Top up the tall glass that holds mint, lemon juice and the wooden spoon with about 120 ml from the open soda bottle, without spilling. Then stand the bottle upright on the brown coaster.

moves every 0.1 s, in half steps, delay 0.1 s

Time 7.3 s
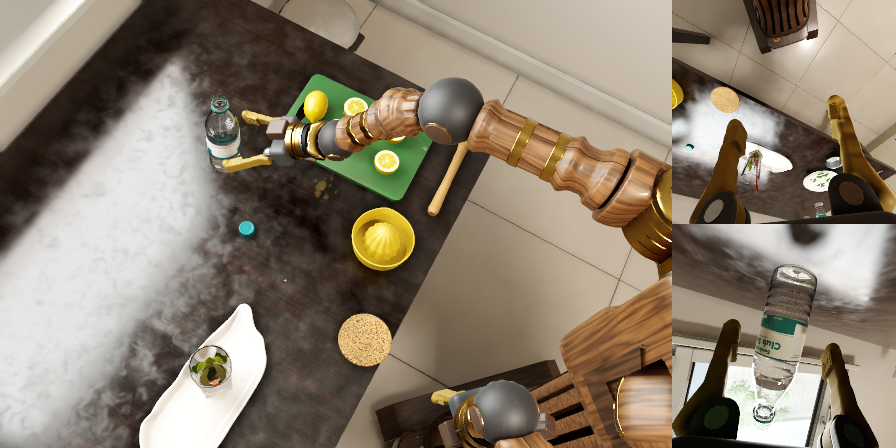C565 R477784423415547523474500404100e565694387 L564742280500600500527500404100e591663214

R469516509
R484506503
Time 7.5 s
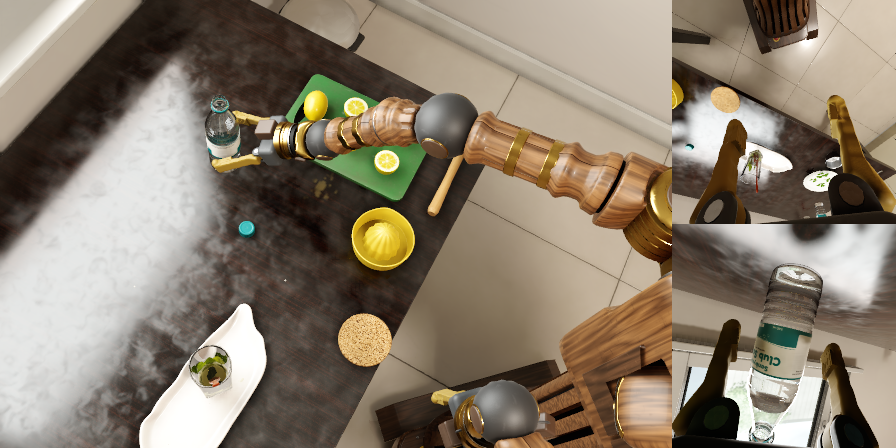C565 R473786424415547523474500404100e565701386 L564742280500600500527500404100e591663214

hold
hold
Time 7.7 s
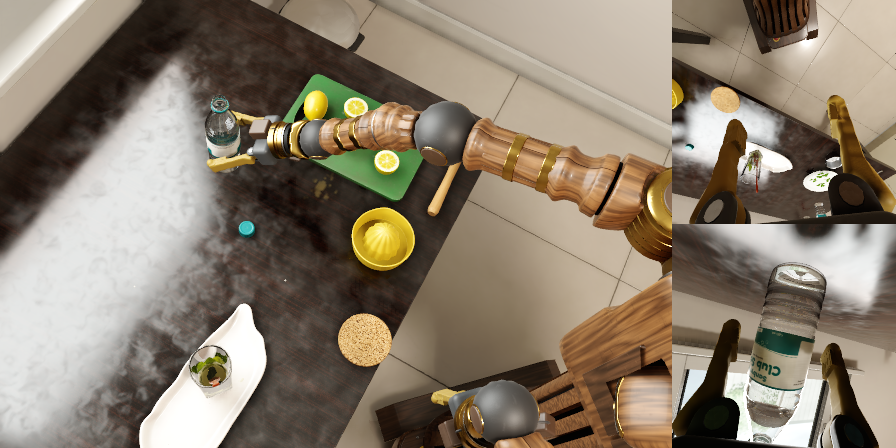C565 R471787425415548523474500404100e566706385 L564742280500600500527500404100e591663214

R507494496502500500460
R509494496500500500460
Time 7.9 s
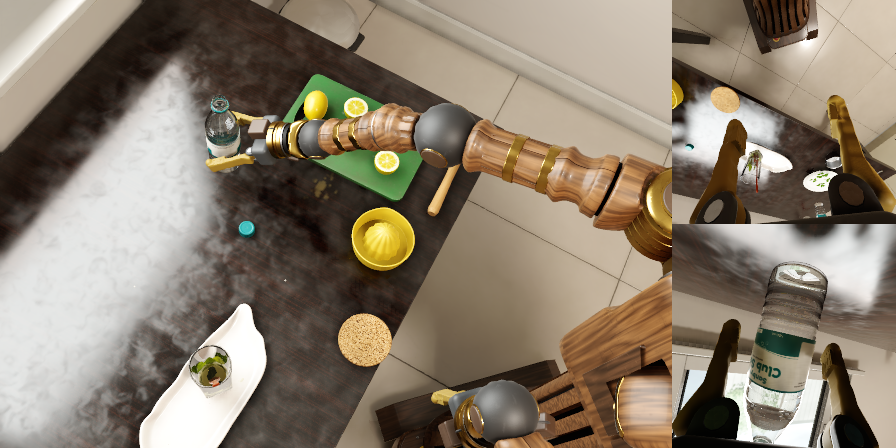C565 R471788425415548523473500404100e566707385 L564742280500600500527500404100e591663214

R509494496500500500460
R509492496500500500466
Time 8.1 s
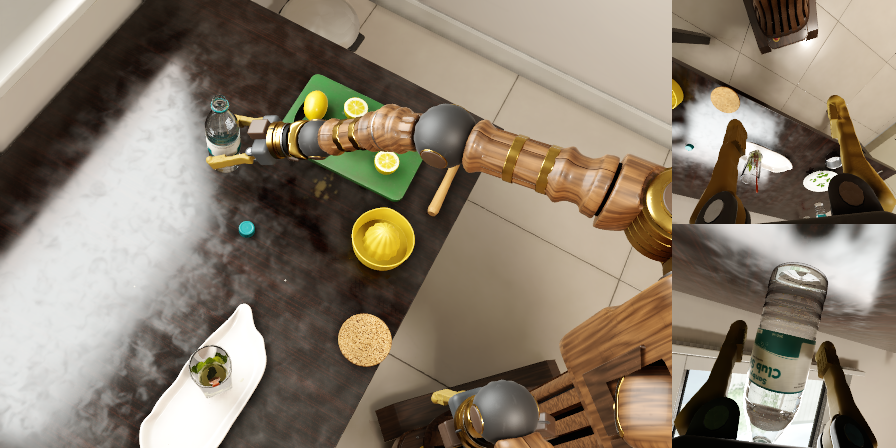C565 R471788425415548523473500404078e566707385 L564742280500600500527500404100e591663214

hold
hold
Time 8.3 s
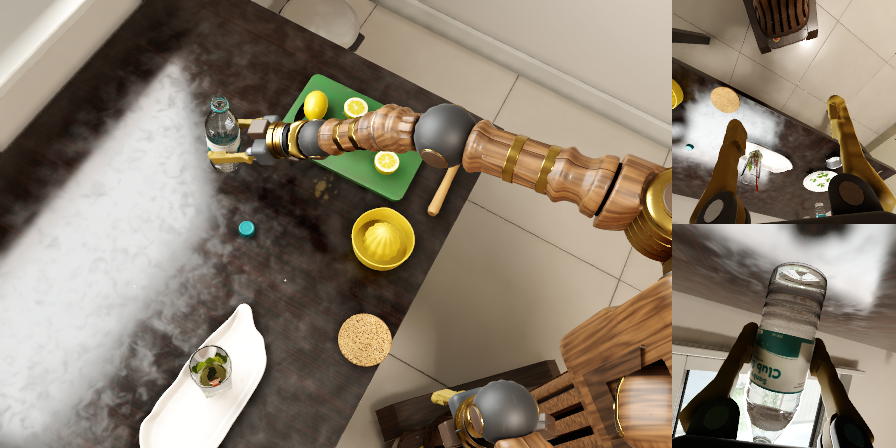C565 R471788425415548523473500404060e566707385 L564742280500600500527500404100e591663214

hold
hold
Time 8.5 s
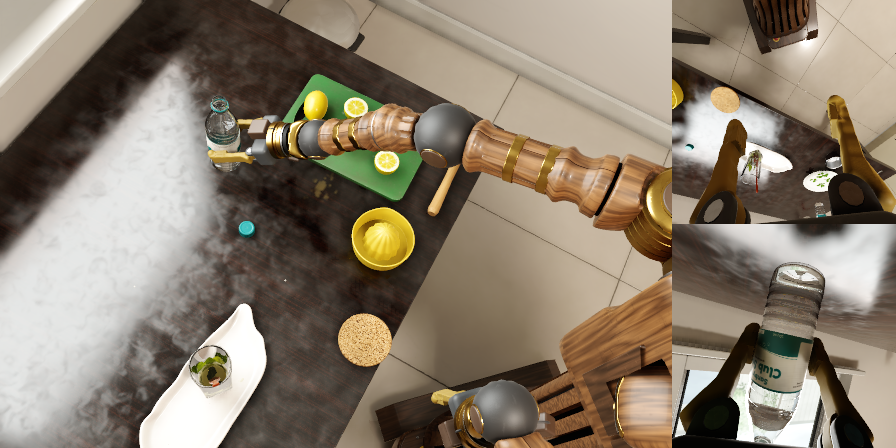C565 R471788425415548523473500404057e566707385 L564742280500600500527500404100e591663214

R509482492
R505470485
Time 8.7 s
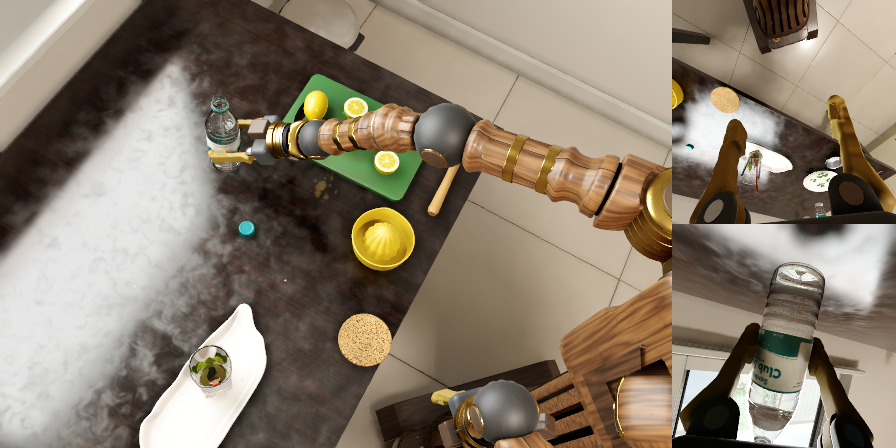C565 R471788425415548523473500404057e566707385 L564742280500600500527500404100e591663214

R500454469504496501500
R494444454506492501500
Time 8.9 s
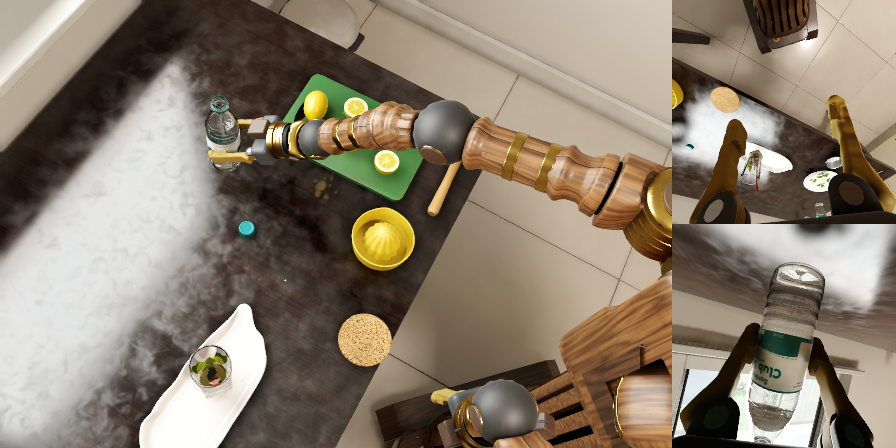C565 R471786424415548524473500404057e565705385 L564743281500600500527500404100e591663214

R490440433514484499500
R485442417523476495500
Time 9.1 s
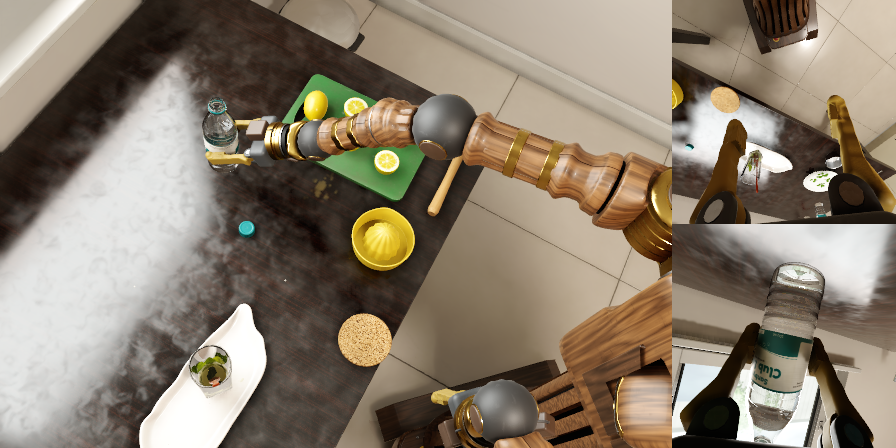C565 R470782421415547523476502403057e564700384 L564742281500600500527500404100e591663214

R479448402530470496500
R475456393536468496500
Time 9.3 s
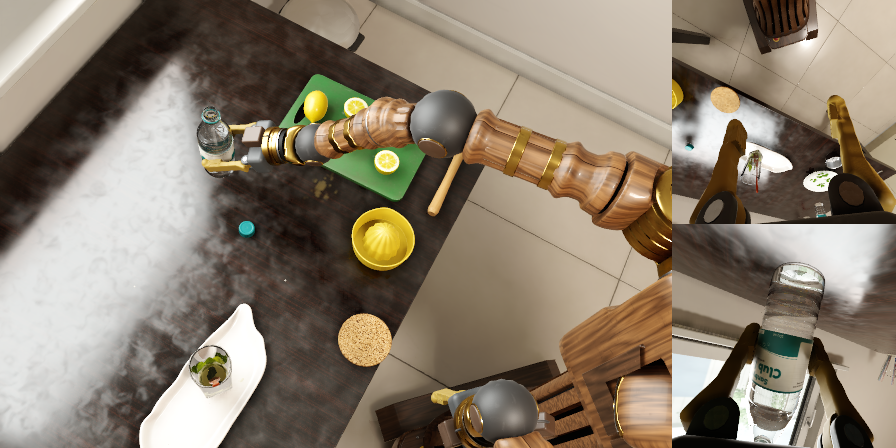C565 R468778414414547520483509402057e562694381 L564742281500600500527500404100e591663214

R473464383538468498500
R472472377538468498500
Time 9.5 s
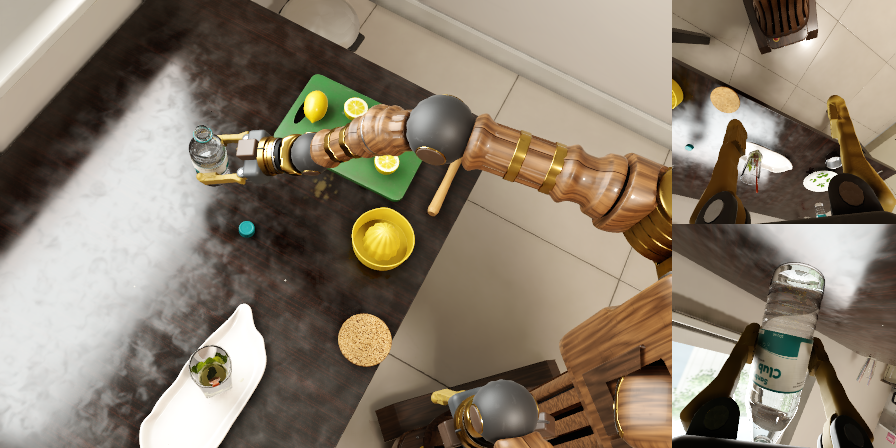C565 R465775405413546516492519402057e559690376 L564742281500600500527500404100e591663214

R471478373539470500500
R473484373539470502500
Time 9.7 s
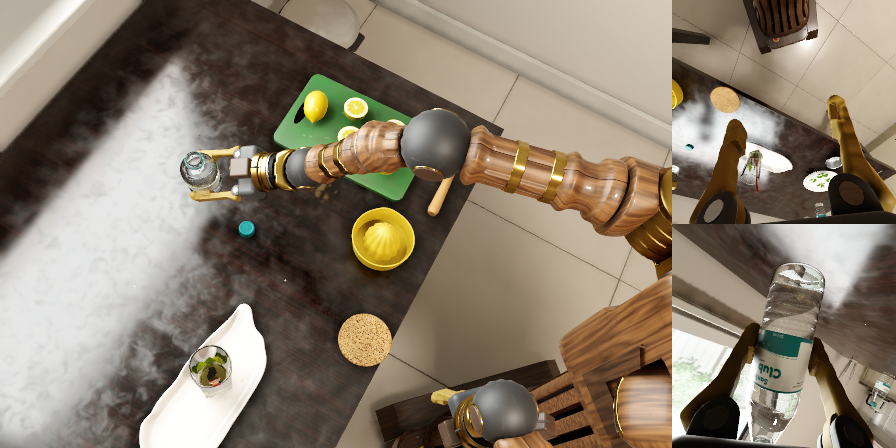C565 R462773395412545514501530405057e557687369 L564742281500600500527500404100e591663214

R475490372540470504500
R478492376540472506500
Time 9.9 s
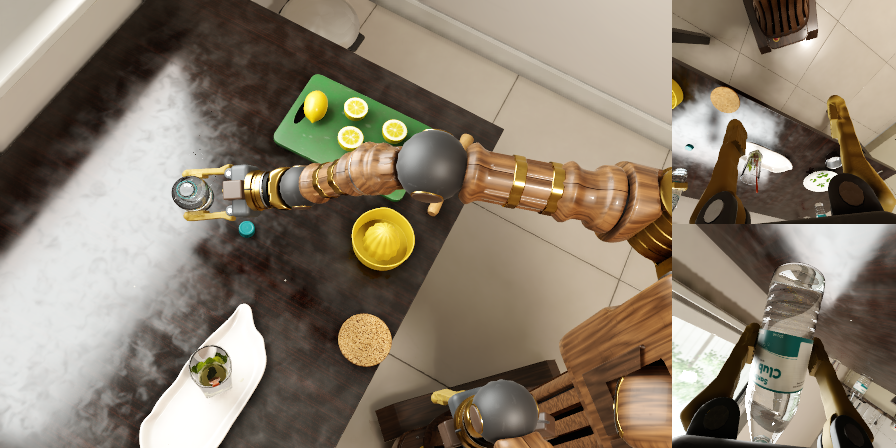C565 R460772385411543511508541409057e555687361 L564742280500600500527500404100e591663214

R479496380539472508500
R481500381539472510500
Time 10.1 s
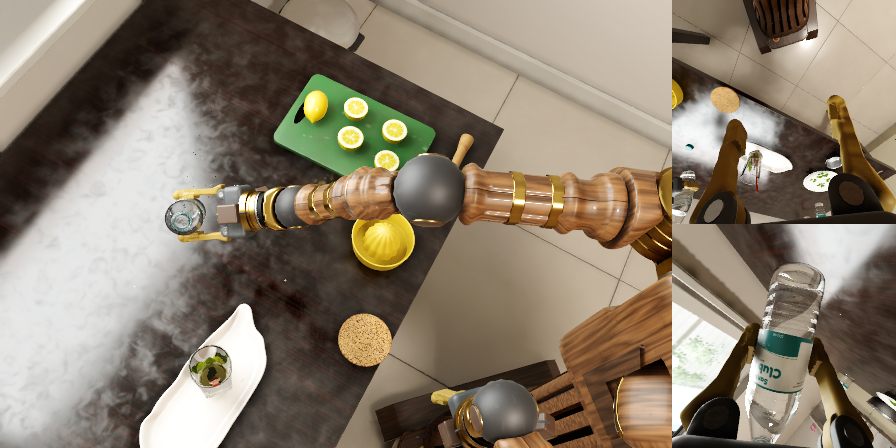C565 R457772374409541509515551415057e554688352 L564742281500600500527500404100e591663214

R485506389539472512500
R490510396539472512500
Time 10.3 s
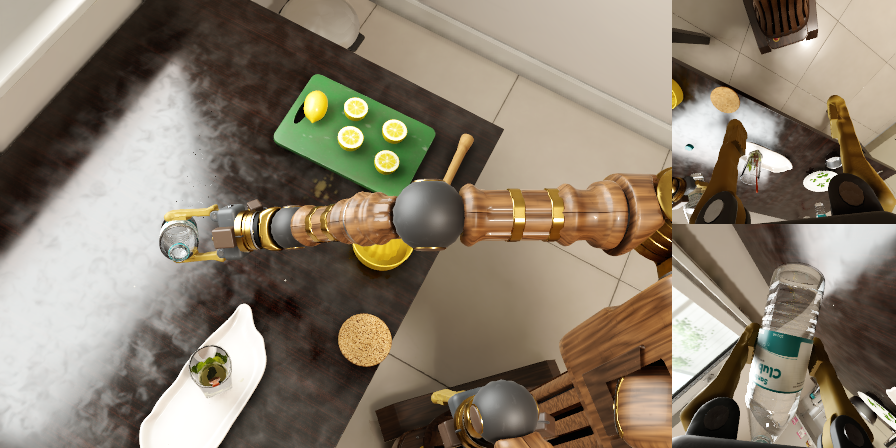C565 R455772365408538506520561423057e554691345 L564742280500600500527500404100e591663214

R494510405538474514500
R498512415536474515500
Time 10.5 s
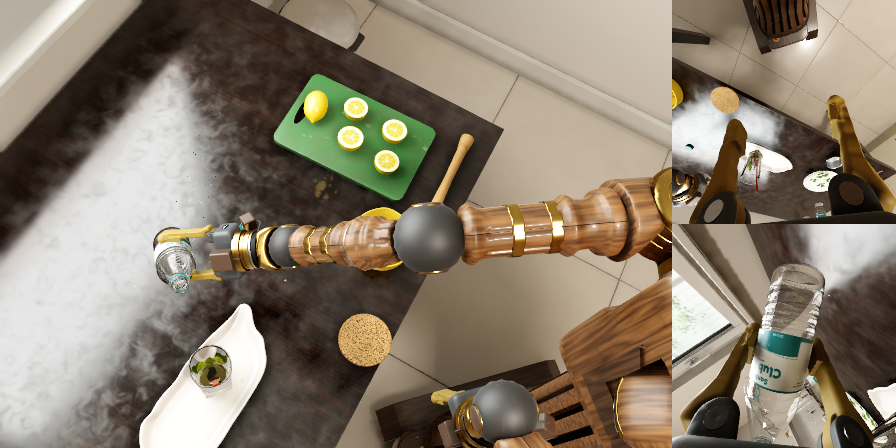C565 R454774356406534502524570432057e554695338 L564742280500600500527500404100e591663214

R503514428534476515500
R508514439532478516500
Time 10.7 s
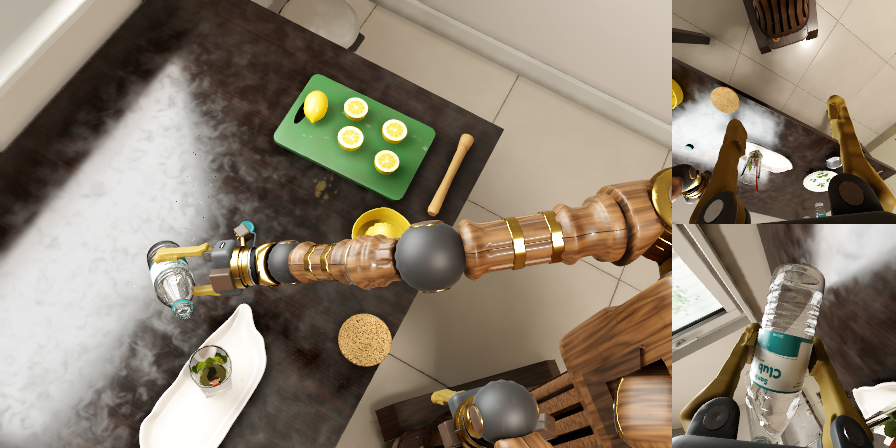C565 R453775349405530499525577442057e555699334 L564742280500600500527500404100e591663214

R510514453528480515500
R513512465523482513500
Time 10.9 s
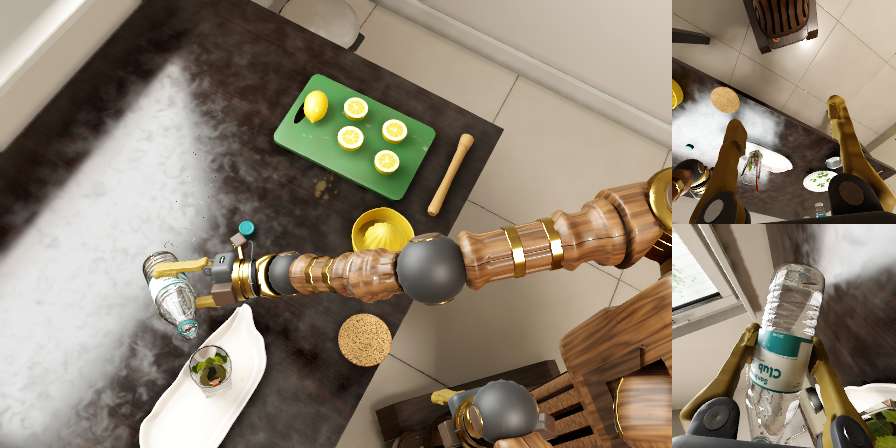C565 R453777344404526495525583451057e556703331 L564742280500600500527500404100e591663214

R513508477519486510500
R514504487514490509500
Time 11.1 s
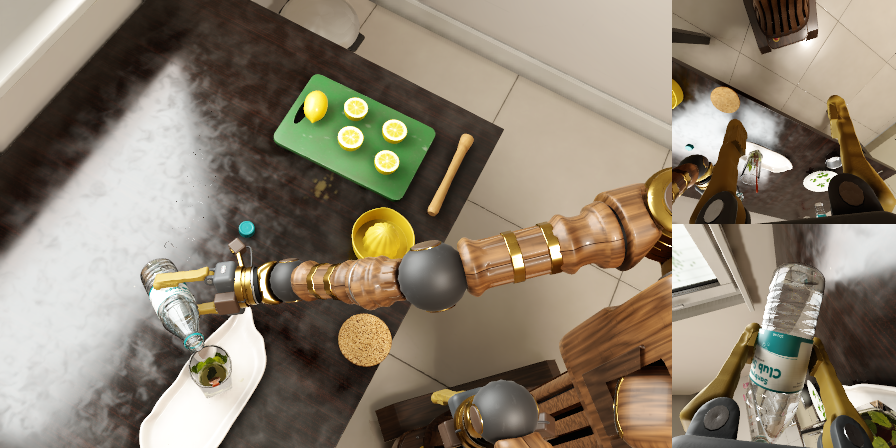C565 R453779341403523492524587458057e557707330 L564742280500600500527500404100e591663214

R511500494
hold
